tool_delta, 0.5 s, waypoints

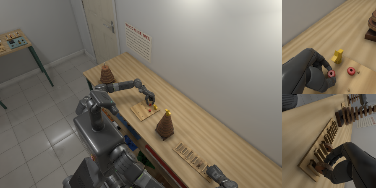R 461 1184 357, 39 85 36, -69 1 72, 8, tips 15 36 124, 24 59 125, 7 58 126, -10 40 59, -21 39 54. L 79 1217 947, 3 91 -41, -100 0 -6, 8, tips 16 -30 124, 16 -63 125, 7 -44 64, -10 -42 58, -22 -41 52. Base. Camera 1253, 0 75 66, 100 0 0

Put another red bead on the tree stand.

R449500417500500500492t502516494i499493498m499491496r500501499l500501498 L536500417500500500497t500498499i500502499m500500503r500500502l501501502 B500500500
